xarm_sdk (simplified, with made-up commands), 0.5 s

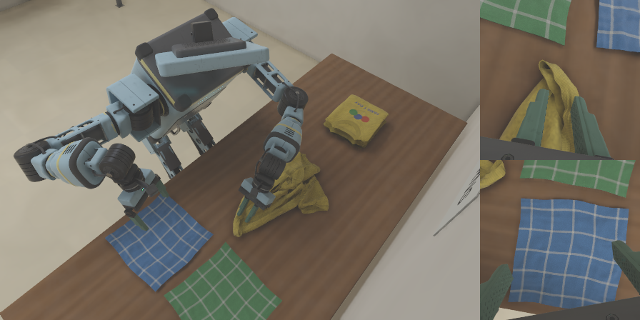R 379 -438 994, 32 12 -94, 35 -94 0, 109. L 532 -203 838, -1 -58 -82, -100 0 1, 26. Base. Camera 879 -669 1903, -39 47 -79, 74 67 4
right.set_servo_cartesian([378.8, -437.6, 993.7, -179.9, -19.9, 20.3])
right.set_gripper_position(840)
left.set_servo_cartesian([532.5, -202.8, 838.1, 179.3, -35.1, -89.8])
left.set_gripper_position(199)
base.move(0.0, 0.0, 0.0)

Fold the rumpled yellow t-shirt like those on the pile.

left.set_servo_cartesian([533.2, -184.6, 873.9, 179.5, -34.4, -89.9])
left.set_gripper_position(223)
